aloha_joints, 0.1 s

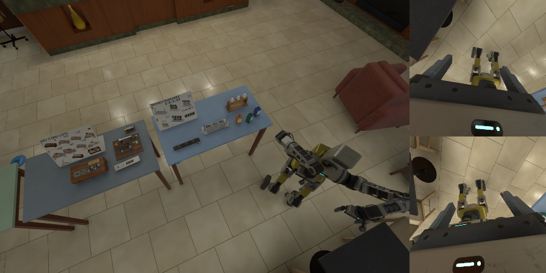R joints 159 32 -113 91 -33 107 -124, 310 -143 423, 0 0 -100, 0 -100 0, 110. L joints 158 34 -123 90 142 -103 46, 359 184 395, 0 0 -100, 0 -100 0, 110. Torso joints 395. Base. Camera 943 -464 1642, -40 -27 -87, -55 83 -1
[2.751, 0.590, -2.139, 1.567, 2.480, -1.804, 0.801, 1.00, 2.774, 0.553, -1.967, 1.593, -0.577, 1.871, -2.156, 1.00, 0.395, 0.000, 0.000, 0.000]

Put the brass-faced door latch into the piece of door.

[2.752, 0.590, -2.139, 1.569, 2.480, -1.804, 0.802, 1.00, 2.775, 0.554, -1.967, 1.594, -0.576, 1.871, -2.155, 1.00, 0.395, 0.063, -0.003, -0.049]
